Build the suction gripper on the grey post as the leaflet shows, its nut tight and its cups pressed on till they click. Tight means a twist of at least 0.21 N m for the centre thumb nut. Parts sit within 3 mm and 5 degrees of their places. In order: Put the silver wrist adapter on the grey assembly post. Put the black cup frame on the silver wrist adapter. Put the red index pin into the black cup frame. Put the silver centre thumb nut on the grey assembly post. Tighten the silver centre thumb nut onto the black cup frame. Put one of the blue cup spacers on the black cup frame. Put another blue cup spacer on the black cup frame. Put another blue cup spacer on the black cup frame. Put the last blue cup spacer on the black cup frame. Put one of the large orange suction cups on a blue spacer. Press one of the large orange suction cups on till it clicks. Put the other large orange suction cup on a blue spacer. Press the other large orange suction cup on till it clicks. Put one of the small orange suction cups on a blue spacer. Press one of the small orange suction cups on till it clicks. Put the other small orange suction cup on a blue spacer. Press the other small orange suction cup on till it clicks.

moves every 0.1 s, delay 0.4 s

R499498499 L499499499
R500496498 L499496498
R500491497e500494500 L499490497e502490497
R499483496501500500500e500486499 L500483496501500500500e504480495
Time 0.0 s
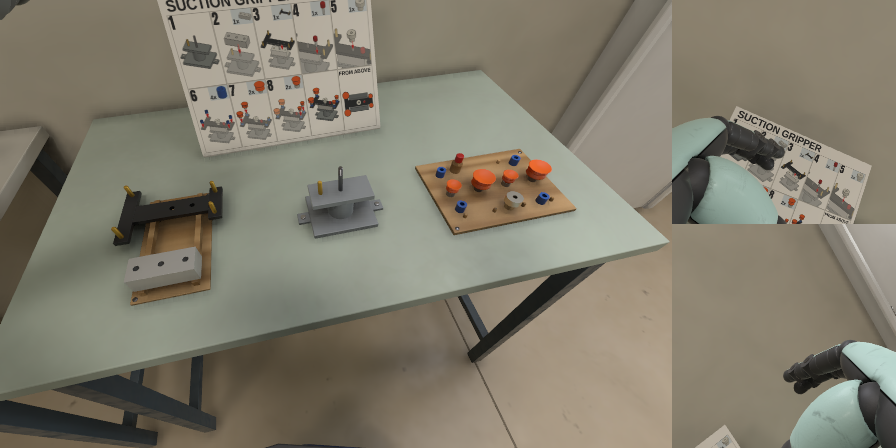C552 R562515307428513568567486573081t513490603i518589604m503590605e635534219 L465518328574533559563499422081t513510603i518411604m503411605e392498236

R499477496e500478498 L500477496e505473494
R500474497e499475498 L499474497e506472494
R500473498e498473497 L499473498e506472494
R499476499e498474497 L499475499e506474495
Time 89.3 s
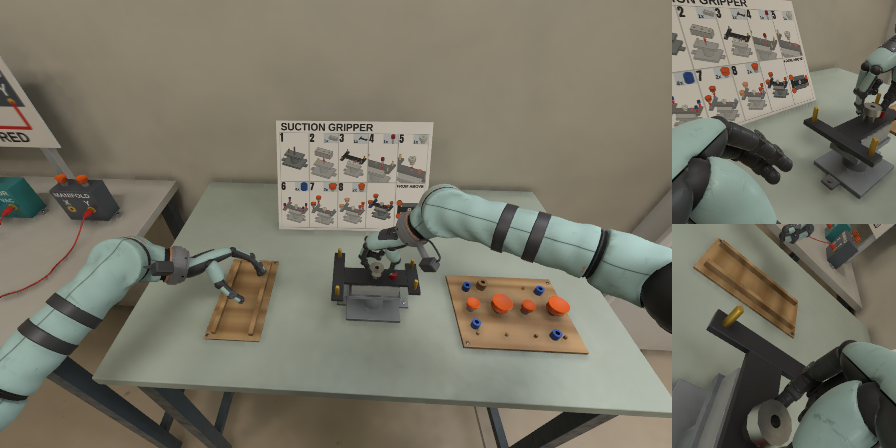C543 R521629351502600501404502529022t512515604i513563605m505537561e596574297 L460623336571565471462500407055t512494605i518427606m503427606e391606261

R499498498499488500500
R501498498500517499500i500495500
R503498498500539499500t501508499i501492499
R503499498500551500500t502521494i503480494m500500498
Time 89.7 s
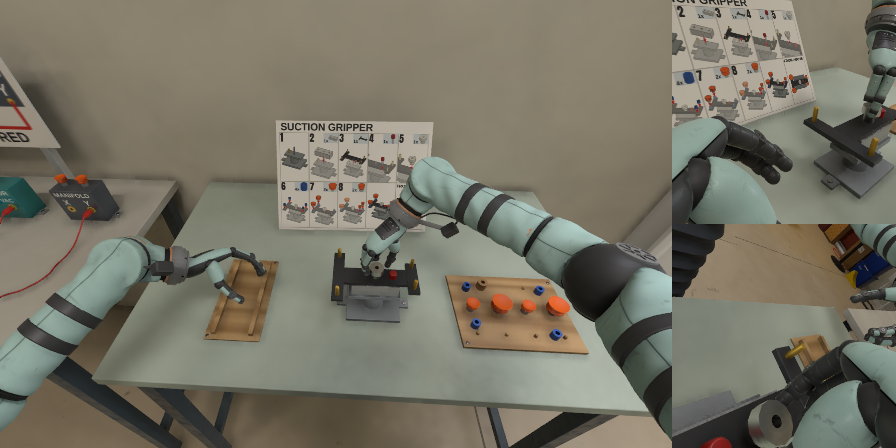C543 R521628351499600500419499442022t512515604i513563605m505537562e571575304 L460623336571565471462500407055t512494605i518427606m503427606e391606261

R502499498500555500500t503531488i504471487m500500497e548497482
R501499498501555500500t502525491i503474489
R500499498501554501500t503519494i501479492m500500497
R500498498500552501500t504513496i499485495m500500497
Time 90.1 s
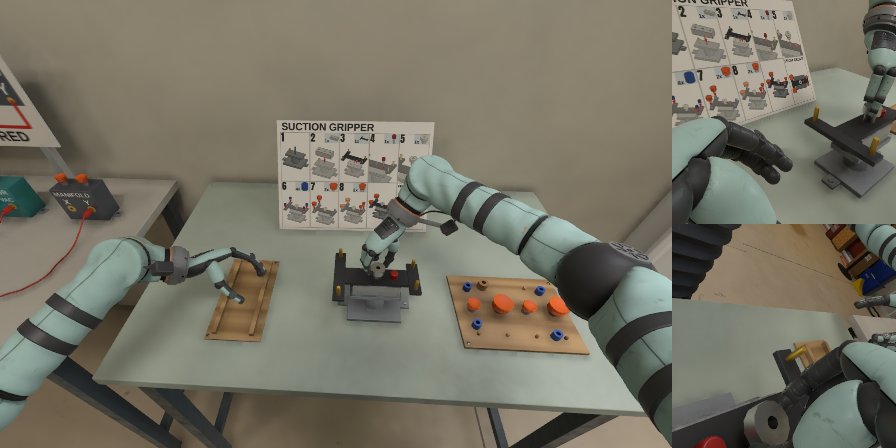C543 R521628351500600500404500472014t513521604i513558605m505537562e587577300 L460623336571565471462500407055t512494605i518427606m503427606e391606260

R500499498500551502500t507511497i498489496e505504496
R500499499501551501500t505507498i500493498m500500497
R500498499501553501500t504504499i500496499
R500498499501554500500t503503499i500497499m500500498
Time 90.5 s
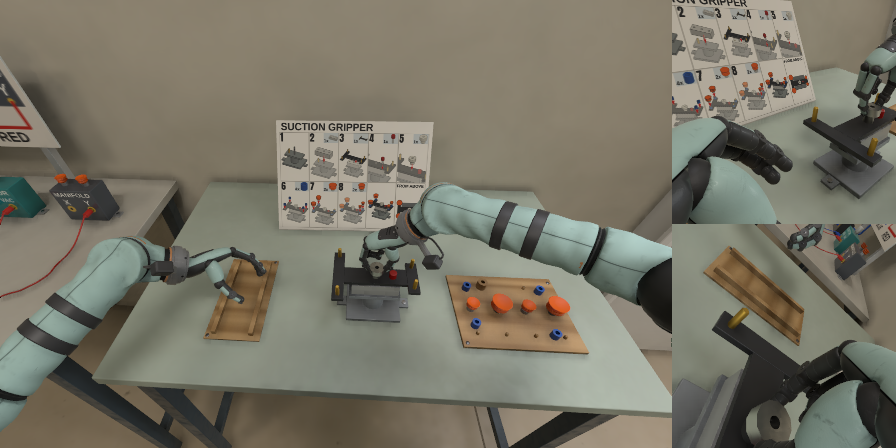C543 R521629351502600500409501542011t509523604i517556605m505537559e597572297 L460623336571565471462500407055t512494605i518427606m503427606e391606261

R499498499501555500500t502507498i501492498m500501498
R499498499501556499500t502514496i502486496
R500498499501556499500t503522493i503478493
R500497499501548499500t503518495i503483495
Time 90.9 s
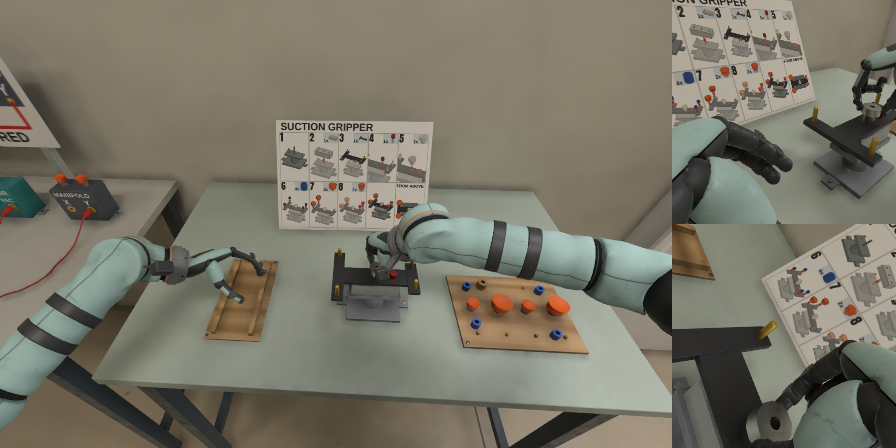C543 R521629351500600499475501597013t513521604i513558605m506537555e593575298 L460623336571565471462500407055t512494605i518427606m503427606e390606261

R499497499501521498500t501505499i501496499
R500498499501491498500t500499500i500502500m500500501
R501498499500467500500t501498500i499502500
R501498499499452500500t501497500i500502500
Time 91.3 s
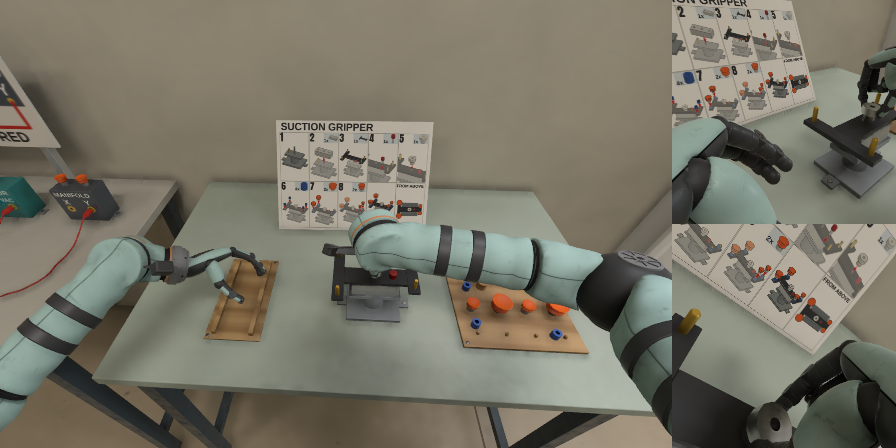C543 R521629351499600500554501584013t513522604i512556605m505538553e577578302 L460623336571565471462500407055t512494605i518427606m503427606e391606261

R501498499500446500500t500497500i500502500e540494487
R501499499500445500500i501502500
R501499498500445500500
R502499498499445501500t500498500i500502500m500499503
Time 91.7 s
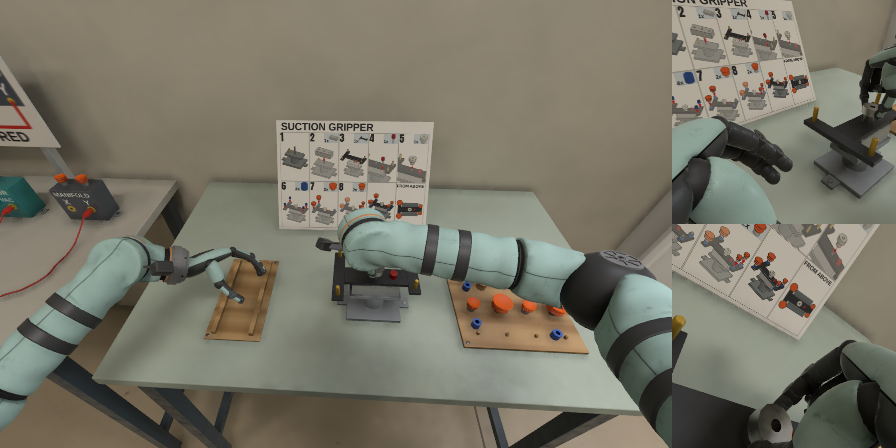C543 R521629351500600500542500591016t513520604i513559605m505538554e581579301 L460623336571565471462500407055t512494605i518427606m503427606e391606261

R502499499499446501500m500500505
R501498501500447501500i499502500m500500505
R501498501500447501500m500500505
R500498500499446501500
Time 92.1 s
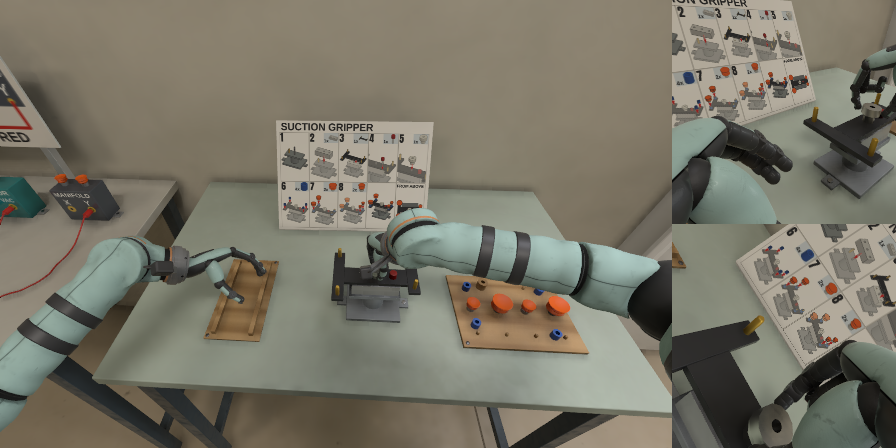C543 R521629351501600500463501593019t513517604i513561605m505538554e596575296 L460623336571565471462500407055t512494605i518427606m503427606e391606261

R500498499499445501500
R499497499499444501500m500500501
R499497499499444501500
R499498498499450500500t499502500i500498500
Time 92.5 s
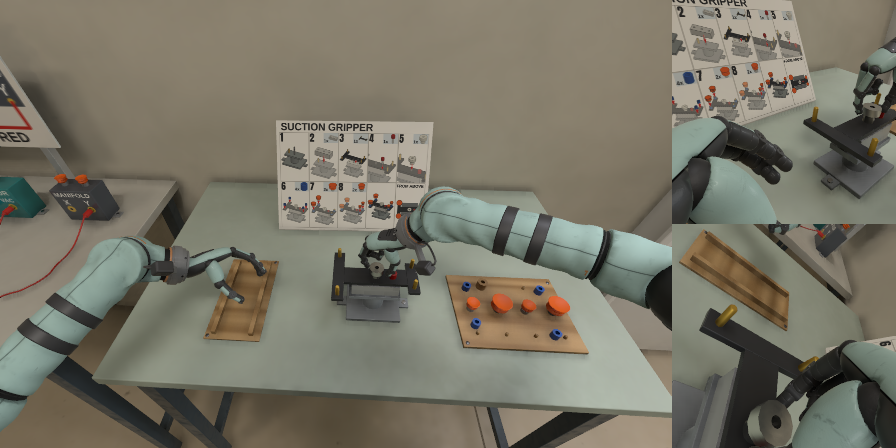C543 R521629351502600500407501537022t513516604i512563605m505537560e597573296 L460623336571565471462500407055t512494605i518427606m503427606e391606261

R499498497499476500500t499504500i500496500
R500498497499506500500i500496500
R502498498500531499500t500503500i500496500
R503498498501547499500t501503500i501497500
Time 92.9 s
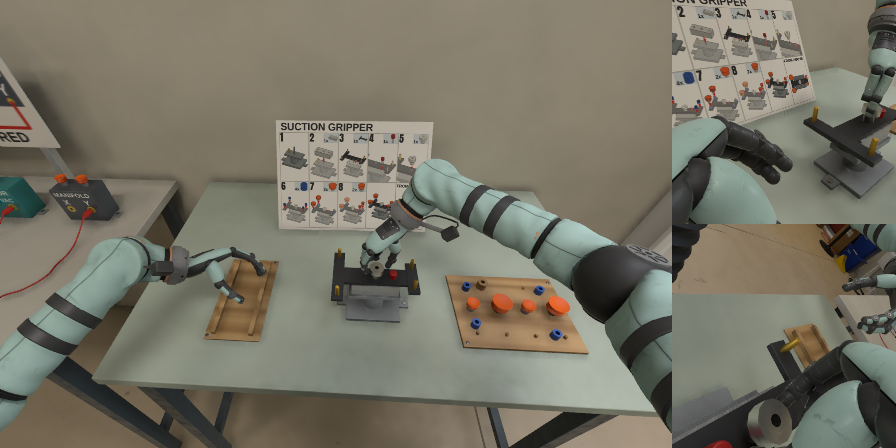C543 R521629351500600500410500456022t513516604i512563605m505537562e579576303 L460623336571565471462500407055t512494605i518427606m503427606e391606261

R502499498501553500500t502515496i502485496m500500499e549499483
R501499499500555501500t503528490i504472489m500500497
R500499499500553501500t504535484i506465482
R500498499501551501500t504531486i504467484m500500497
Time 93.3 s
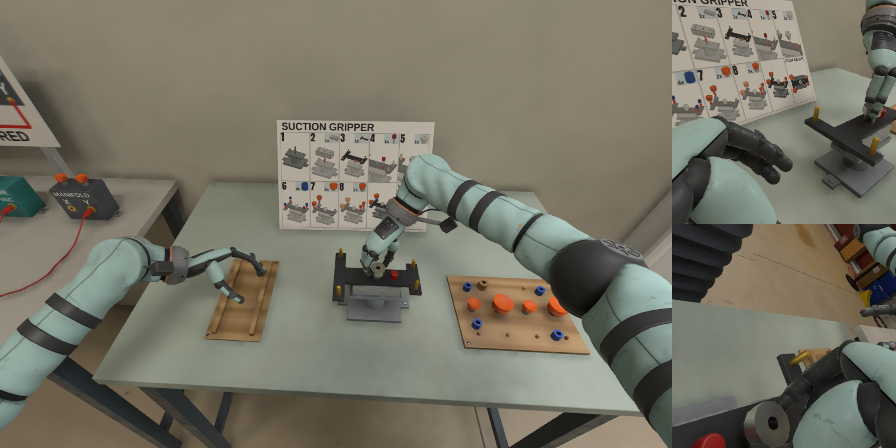C543 R521628351501600500407501464016t512519604i512559605m506537562e585576301 L460623336571565471462500407055t512494605i518427606m503427606e391606260

R500499498501550501500t507533485i501468483m500500497e510497495
R500498498501549501500t508530487i503471486e500513497
R500498499501551501500t507523492i502478492m500500497
R501498500501554501500t506515496i501485496
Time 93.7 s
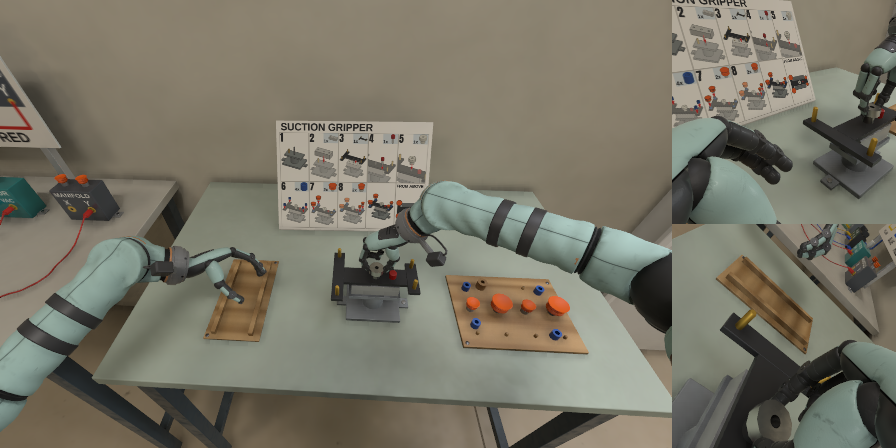C543 R521629351502600500406502534011t511523603i517556605m506537560e596572297 L460623336571565471462500407055t512494605i518427606m503427606e391606261

R500498499501555500500t505510498i501490498m500500498
R499498499501555499500t503507498i500493498m500500498
R499498500501555499500t502505499i500495499m500500498
R500498500501555499500t501503499i500497499e453500514
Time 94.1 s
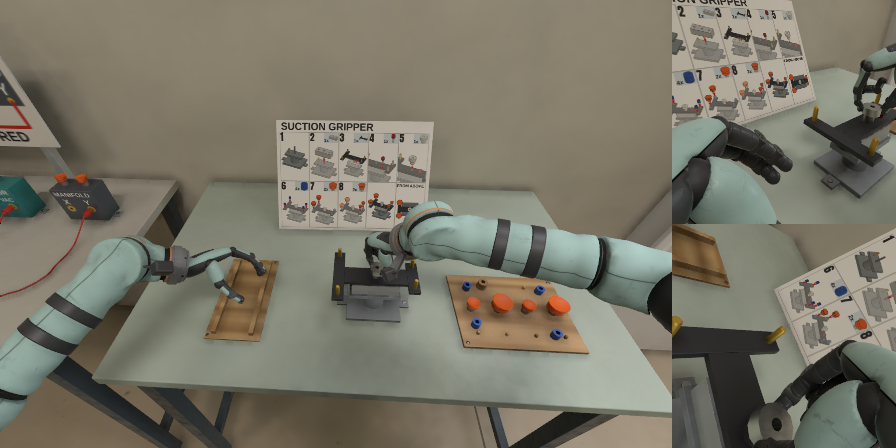C543 R521629351500600499465501594012t512523604i514557605m506537556e595575297 L460622336571565471462500407055t512494605i518427606m503427606e391606261

R500498499500540499500t502503500i500499500m500500501
R500498499500518498500t502506499i500497499
Rt502511498i501492498
Rt502514497i501489497m500501499
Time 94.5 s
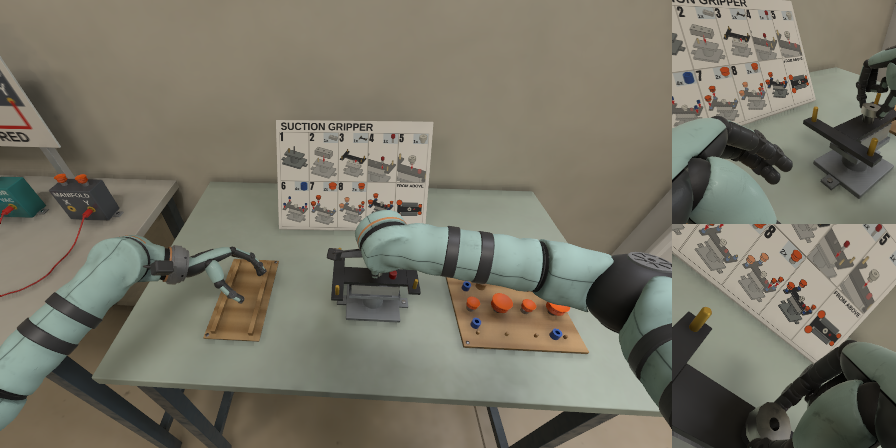C543 R521629351499600500546501589014t513521604i513557605m506537554e578578302 L460622336571565471462500407055t512494605i518427606m503427606e391606261

Rt502513497
R501498499500495500500t501506499i501495499m500500499
R501498499500488500500t500499500i500501500m500499501
R501499499500474500500t499498500
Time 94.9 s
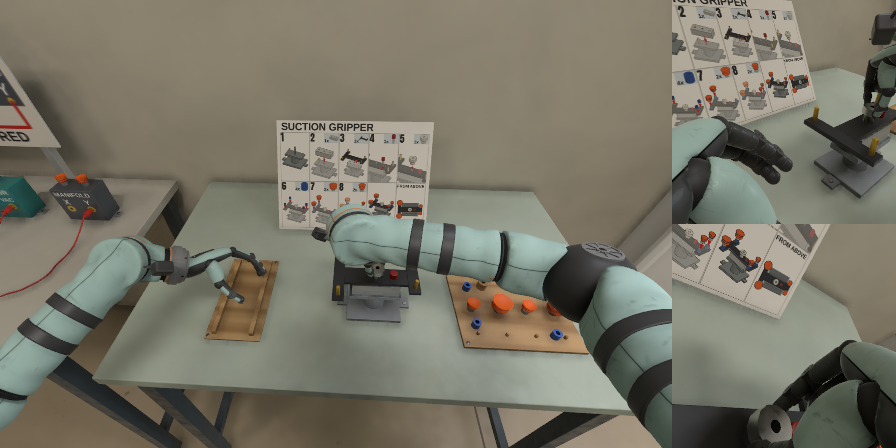C543 R521629351500600500567500574013t513521604i513557605m506537555e574577304 L460623336571565471462500407055t512494605i518427606m503427606e391606261

R501499499500457500500t499497500i500502500
R502499498500448500500t499497500i500502500
R502499498500445500500t499496500i500503500
R501499499499444501500t500497500i500503500
